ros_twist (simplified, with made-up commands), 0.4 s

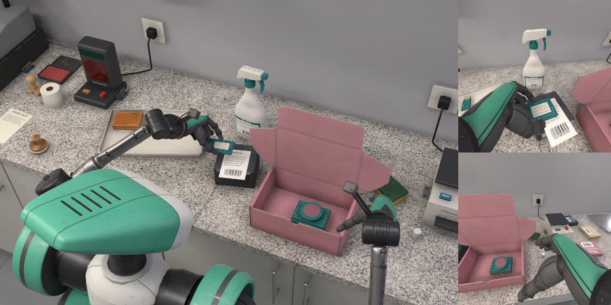R 421 -381 229, 25 51 -82, 91 -42 1, 96, tips 15 -12 123, 21 106 124, 4 106 125, -13 107 122, -28 104 102. L 582 68 142, 10 -56 -82, -98 -19 1, 27, tips 17 -19 124, 16 -79 125, 6 -44 63, -10 -42 56, -22 -42 51. Base. Camera -429 -491 1295, 62 32 -72, 42 -91 -5

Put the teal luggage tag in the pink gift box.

right_twist: {linear: {x: 0.000, y: 0.000, z: 0.000}, angular: {x: 0.00, y: 0.00, z: 0.00}}
right_gripper: {position: 0.096}
right_thumb: {thumb_x: 0.000, thumb_y: 0.000, thumb_z: 0.000}
right_index: {index_x: 0.000, index_y: 0.000, index_z: 0.000}
right_middle: {middle_x: 0.000, middle_y: 0.000, middle_z: 0.000}
right_ring: {ring_x: 0.000, ring_y: 0.000, ring_z: 0.000}
right_little: {little_x: 0.000, little_y: 0.000, little_z: 0.000}
left_twist: {linear: {x: -0.078, y: -0.225, z: 0.006}, angular: {x: -0.01, y: 0.01, z: -0.15}}
left_gripper: {position: 0.012}
left_thumb: {thumb_x: 0.000, thumb_y: 0.000, thumb_z: 0.000}
left_index: {index_x: 0.000, index_y: 0.000, index_z: 0.000}
left_middle: {middle_x: 0.000, middle_y: 0.000, middle_z: 0.000}
left_ring: {ring_x: 0.000, ring_y: 0.000, ring_z: 0.000}
left_little: {little_x: 0.000, little_y: 0.000, little_z: 0.000}
cmd_vel: {linear: {x: 0.000, y: 0.000}, angular: {z: 0.000}}
